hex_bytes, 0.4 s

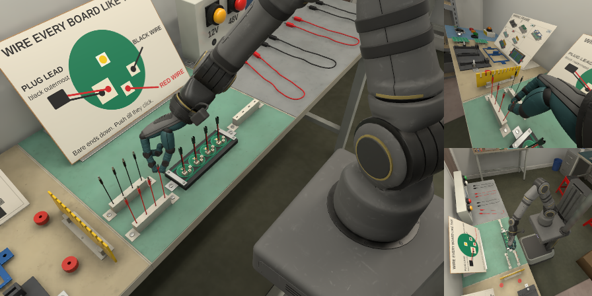R -148 521 439, -7 88 -46, -99 0 15, 0, tips 13 31 104, 14 45 105, 5 37 58. Base. Camera 635, -3 73 68, 100 4 0

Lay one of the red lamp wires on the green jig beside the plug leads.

84B7B5644800800800FFF800800800800800800800800800800800800
